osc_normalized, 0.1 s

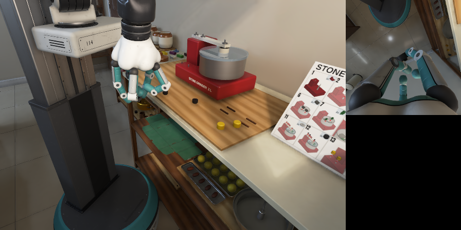R 440 -172 1103, -15 8 -99, 90 -41 -17, 32, tips 0 18 123, 19 -5 151, 16 22 108, -16 22 108, -19 -4 151. Base. Camera 755 -560 1347, -41 75 -53, 88 48 0

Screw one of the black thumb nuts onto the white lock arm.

[0.000, 0.000, 0.000, 0.000, 0.000, 0.000, 0.61, 0.000, 0.000, 0.000, 0.000, 0.000, 0.000, 0.000, 0.000, 0.000, 0.000, 0.000, 0.000, 0.000, 0.000, 0.000, 0.000, 0.000, 0.000]
